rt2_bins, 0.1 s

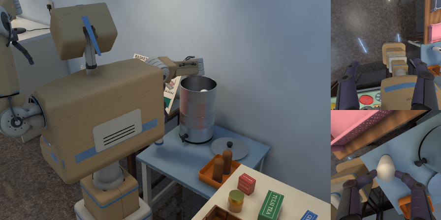R 243 -470 182, 0 0 -100, -32 -95 0, 37, tips 0 -27 145, 0 26 146. L 379 156 660, 0 0 -100, 0 -100 0, 126, tips 0 75 146, 0 -74 147. Base. Camera -886 450 1145, 65 -56 -51, -65 -76 0

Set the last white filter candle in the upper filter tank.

0 123 119 147 128 128 124 211 128 128 128 128 128 128 128 128 128 128 128 128 0 128 128 128 128 128 128 128 128 128
